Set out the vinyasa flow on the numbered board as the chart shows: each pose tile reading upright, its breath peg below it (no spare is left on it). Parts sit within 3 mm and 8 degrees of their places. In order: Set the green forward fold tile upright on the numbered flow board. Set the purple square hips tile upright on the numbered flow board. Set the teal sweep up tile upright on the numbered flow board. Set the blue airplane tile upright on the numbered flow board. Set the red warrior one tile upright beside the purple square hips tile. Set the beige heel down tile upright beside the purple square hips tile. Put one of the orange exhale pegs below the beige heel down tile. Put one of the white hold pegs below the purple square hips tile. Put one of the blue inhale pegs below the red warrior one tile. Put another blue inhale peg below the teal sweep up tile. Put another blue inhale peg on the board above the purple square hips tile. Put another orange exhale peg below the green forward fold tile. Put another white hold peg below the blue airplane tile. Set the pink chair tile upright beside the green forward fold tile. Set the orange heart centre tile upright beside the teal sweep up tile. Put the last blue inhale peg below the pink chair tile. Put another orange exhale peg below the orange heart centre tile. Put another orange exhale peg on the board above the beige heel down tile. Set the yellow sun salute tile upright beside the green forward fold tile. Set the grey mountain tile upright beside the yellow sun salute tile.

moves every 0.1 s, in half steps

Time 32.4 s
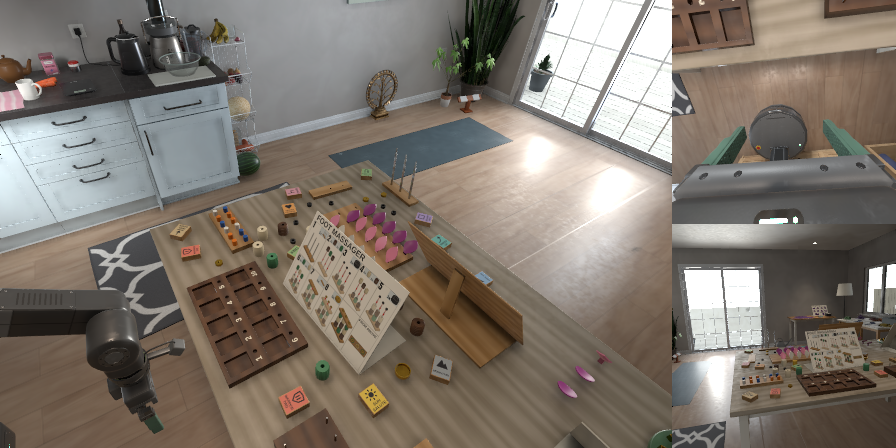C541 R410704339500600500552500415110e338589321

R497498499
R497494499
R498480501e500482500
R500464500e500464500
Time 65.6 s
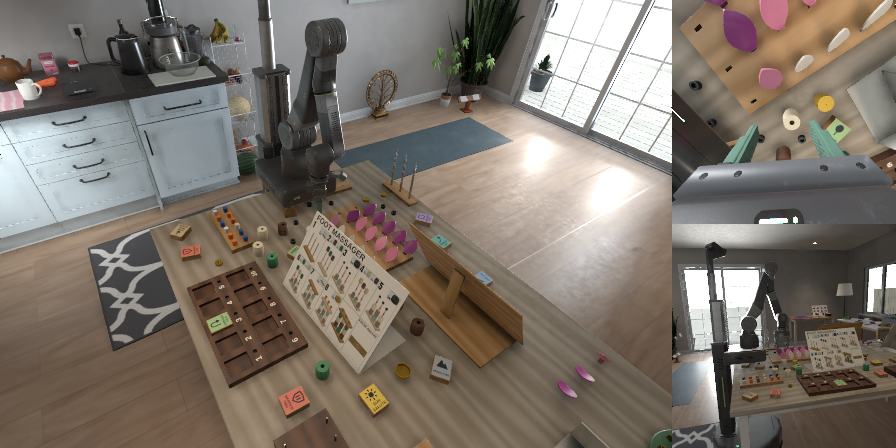C541 R494728538499600499506499400072e495580558

R623488558501516497500
R626490550502516499500
R629490543502516499500
R633490537501516497500
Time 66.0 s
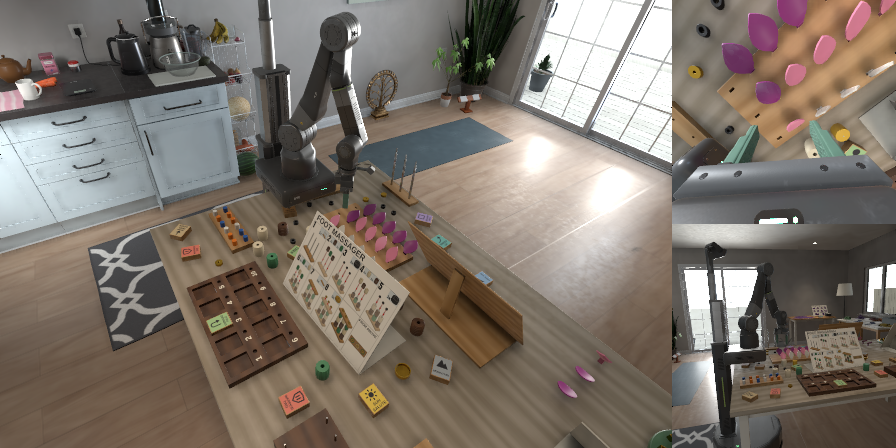C541 R520725548499600500494500400072e506579572

R637490529501516497500
R637490524502516499500
R637490520502516499500
R637490518501516497500
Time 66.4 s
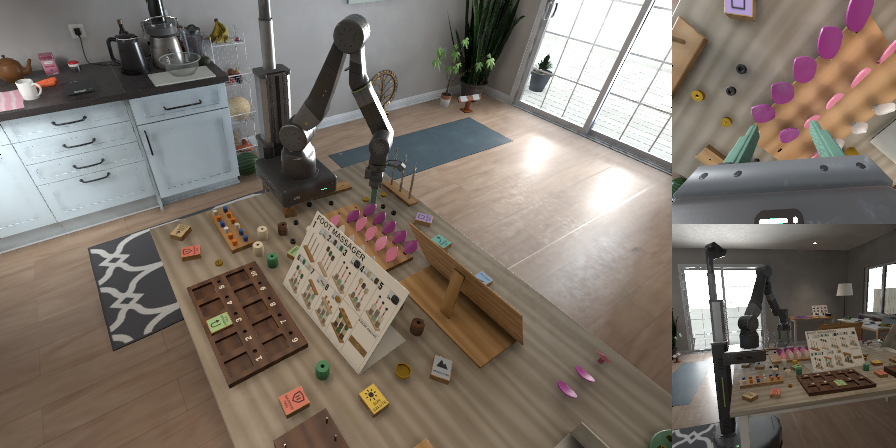C541 R549723554500600500482500402072e516582580

R637492518499516498500
R635492519500516500500
R632500518502514499500
R630510517501514497500
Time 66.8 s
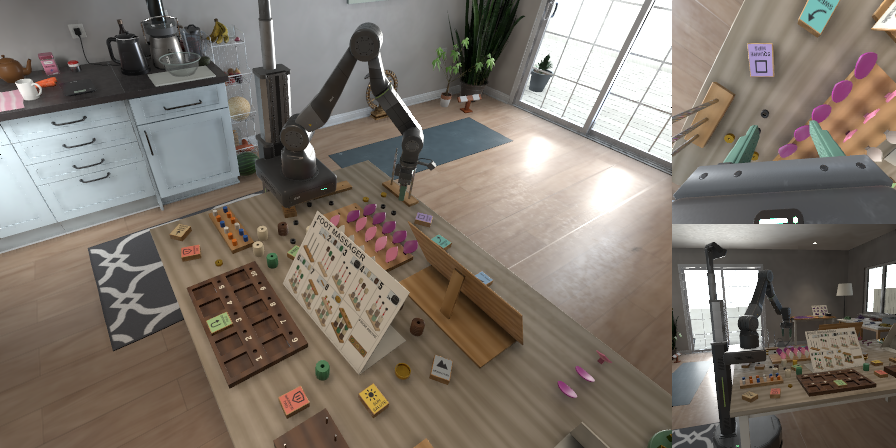C541 R578723558499600500471500404072e528588583

R623532517499512498500
R613556517499510498500
R587582512
R557598507501504497500
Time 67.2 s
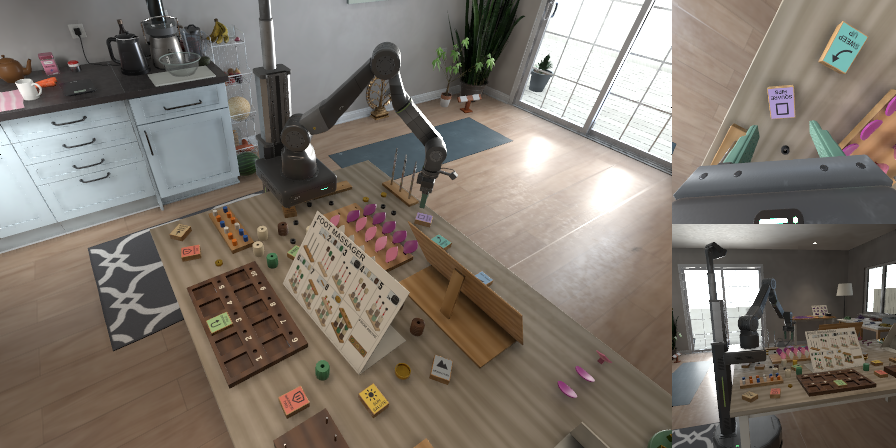C541 R600737561499600500465500406072e546603584

R527590504
R507568501
R498538501
R498518501
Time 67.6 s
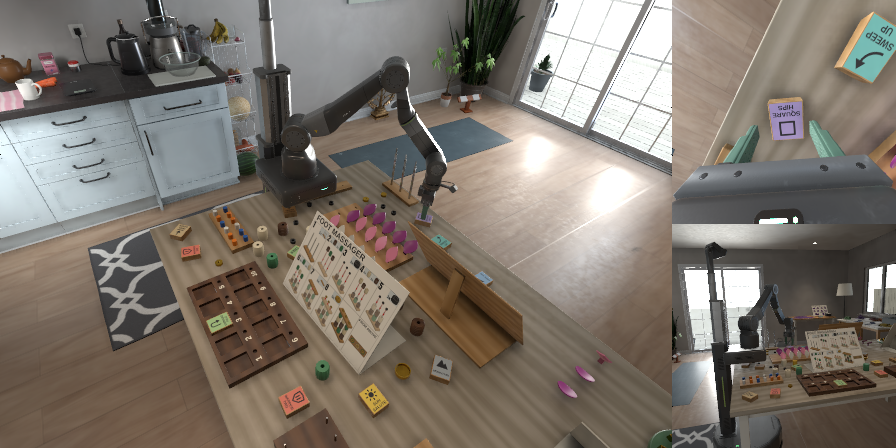C541 R602750561500600500464500407072e555614583

R498506501
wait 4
R497498499
R495498498
hold
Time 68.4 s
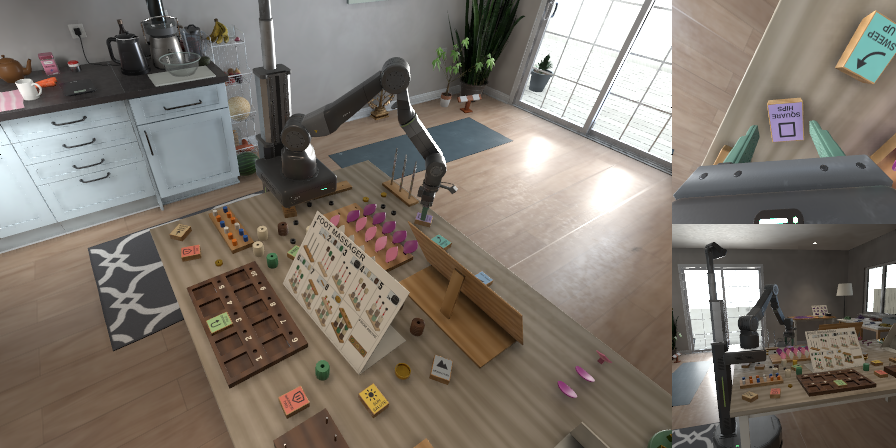C541 R602750561500600500464500407072e555615583

hold
hold
R498516494500500500494
R496530491
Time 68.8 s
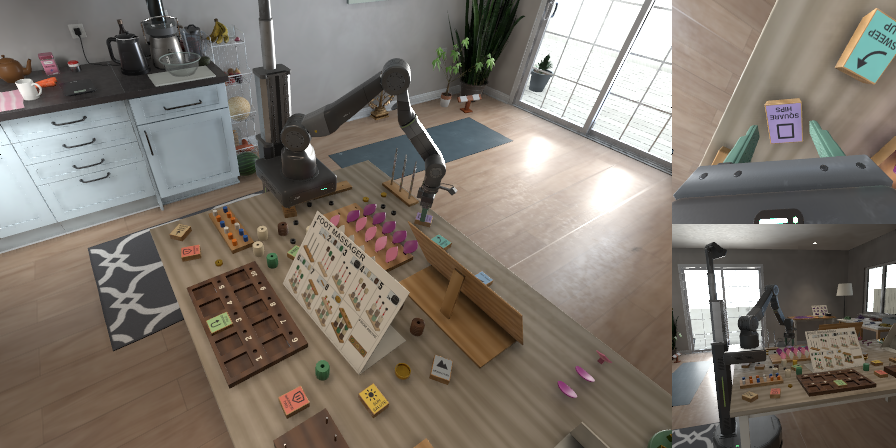C541 R602753560500600500464500407072e556616583

R497532493
R497524499
hold
hold
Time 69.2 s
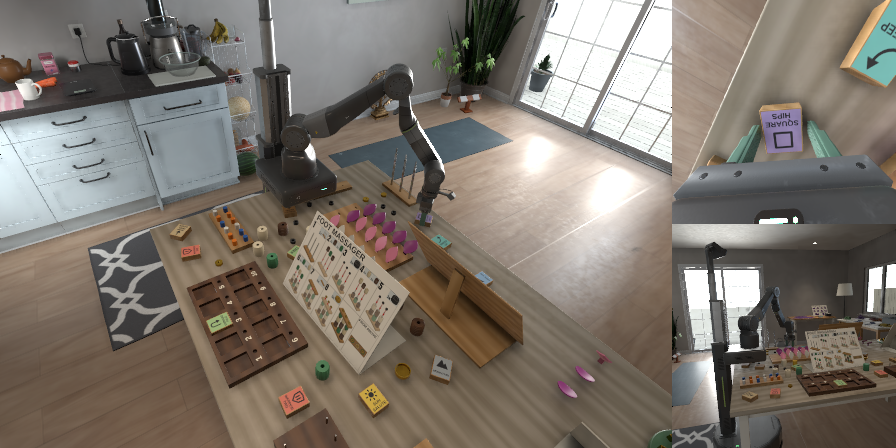C541 R602757560500600500464500407066e558620582

R497498499
R497500499500500500476
hold
hold
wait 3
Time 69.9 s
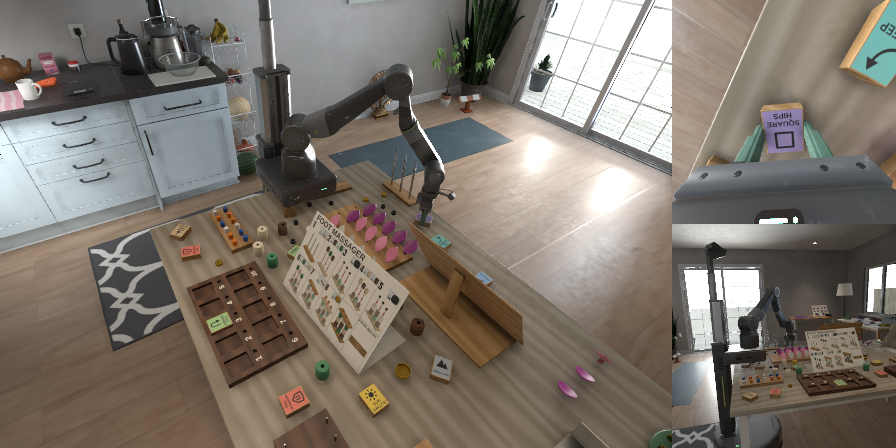C541 R602757559500600500464500407053e558620582

R498478501
R496454500
R486422493
R475402480
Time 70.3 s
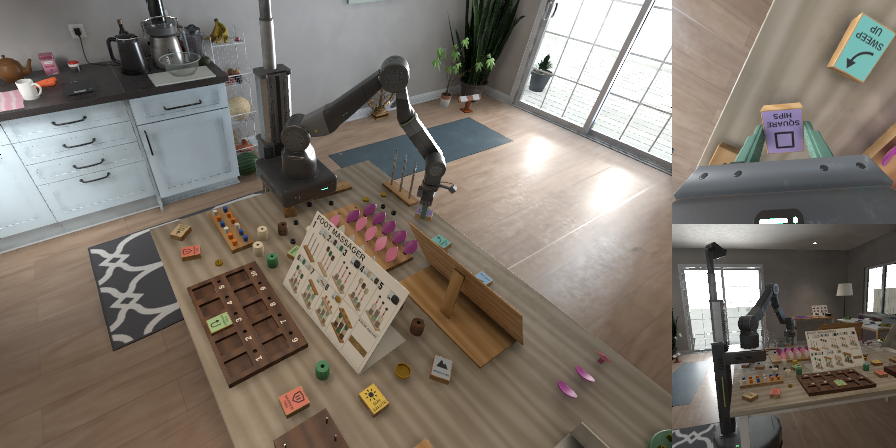C541 R600746558500600500464500407053e554613582

R460392464500498500500
R444396452500496500500
R430404440500492500500
R423412432498490501500
